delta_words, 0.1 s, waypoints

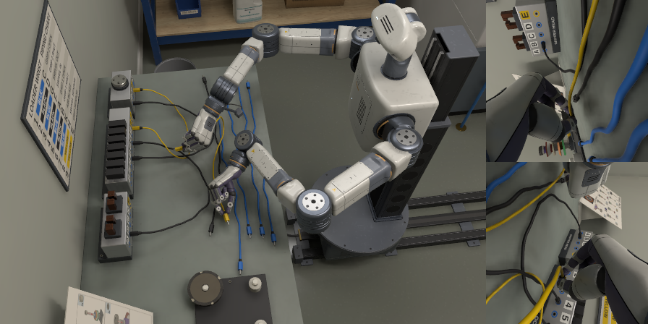R -205 1228 911, -77 63 -9, 12 0 -99, 0, tips 14 37 125, 16 57 126, 6 44 67, -10 42 59, -21 40 54. L -79 1288 706, 14 54 -83, 97 9 22, 0, tips 14 -36 123, 16 -56 125, 7 -45 63, -10 -43 56, -22 -42 51. Base. Camera 1322, -1 82 57, 100 2 0

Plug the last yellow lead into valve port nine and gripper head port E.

R right 0 tipaway 0t502507498i500494498m500500500r500500499l500500499 L up 33 away 8t500496499i501504499m500500503r500501503l501501501 B500500500
